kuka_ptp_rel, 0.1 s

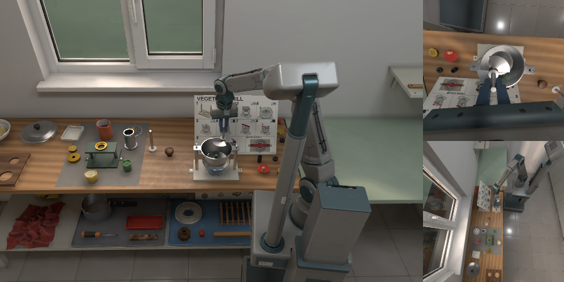R joints -36 23 15 98 -7 60 38, 393 367 273, -2 -1 -100, -26 96 -1, 11. Torso joints 498. Base. Camera -811 312 1272, 74 7 -67, 10 -99 1

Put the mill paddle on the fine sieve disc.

PTP_REL {A1 -0.43, A2 1.22, A3 0.05, A4 0.59, A5 -0.38, A6 -2.07, A7 0.19}
GRIP(0.0)
